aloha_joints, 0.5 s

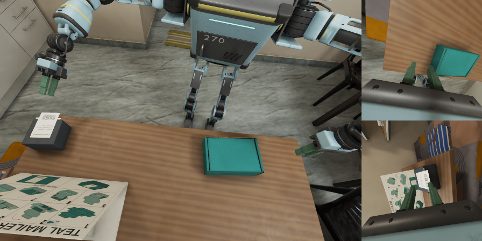R joints 127 93 -118 87 -72 14 -118, 542 -653 940, 87 -2 -49, -49 -13 -86, 32. L joints 135 63 -112 97 108 -74 45, 522 352 961, 7 -23 -97, 25 -94 24, 30. Torso joints 411. Base. Camera 815 -38 1497, -48 -9 -87, -26 96 4
[2.360, 1.101, -1.953, 1.691, 1.878, -1.289, 0.787, 0.27, 2.219, 1.629, -2.052, 1.518, -1.264, 0.238, -2.054, 0.29, 0.411, 0.000, 0.000, 0.000]

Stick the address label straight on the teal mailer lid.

[2.360, 1.102, -1.953, 1.691, 1.878, -1.289, 0.787, 0.27, 2.107, 1.546, -2.130, 1.447, -1.361, -0.108, -1.845, 0.29, 0.411, 0.000, 0.000, 0.000]
